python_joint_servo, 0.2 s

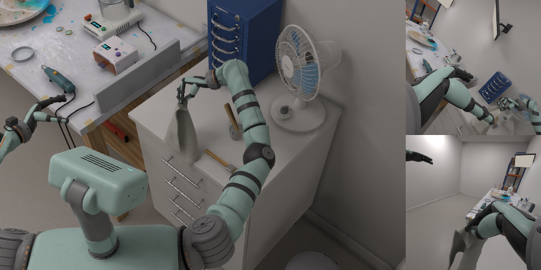R joints 74 48 -32 58 149 -98 16, 581 -161 1151, -38 54 -75, 66 73 19, 0, tips 10 38 103, 17 32 101, 1 46 107. L joints 41 88 -8 137 -127 42 -58, 437 157 1282, 27 -95 -14, -96 -28 6, 81, tips 13 10 103, 18 -89 104, 3 -89 105. Torso joints 271. Camera -410 -234 2151, 64 0 -76, -3 -100 -3
right.servo_j([1.291, 0.832, -0.558, 1.017, 2.593, -1.716, 0.278])
right.gripper.move(0.000)
right.move_thumb(0.010, 0.038, 0.103)
right.move_index(0.017, 0.032, 0.101)
right.move_middle(0.001, 0.046, 0.107)
left.servo_j([0.724, 1.538, -0.133, 2.383, -2.224, 0.726, -1.004])
left.gripper.move(0.081)
left.move_thumb(0.013, 0.010, 0.103)
left.move_index(0.018, -0.089, 0.104)
left.move_middle(0.003, -0.089, 0.105)
torso.move(0.271)

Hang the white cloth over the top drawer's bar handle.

right.servo_j([1.264, 0.823, -0.555, 1.033, 2.571, -1.692, 0.259])
right.move_thumb(0.018, 0.067, 0.084)
right.move_index(0.014, 0.016, 0.091)
right.move_middle(0.005, 0.031, 0.098)
